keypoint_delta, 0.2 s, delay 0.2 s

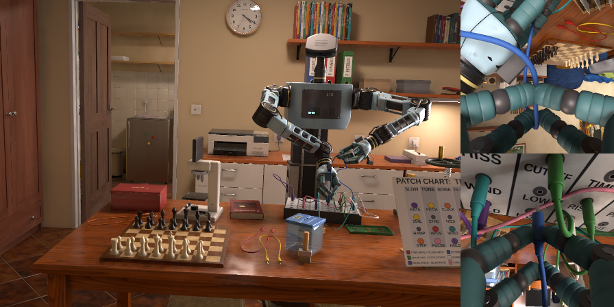R 437 445 1861, 5 75 -66, 99 3 10, 4, tips 18 -9 131, 19 11 131, -19 6 130, -19 -4 130. L 483 300 1882, -83 50 -23, 27 0 -96, 0, tips 19 4 109, 19 -7 110, -19 -6 129, -19 7 129. Base. Camera 1319, 1 15 99, 100 -3 0

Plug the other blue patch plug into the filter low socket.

R500505501505501501496501501t500516492i500475487m500479488r500522487 L500505500500499500500499500t500486488i500521478m500504499r500496499
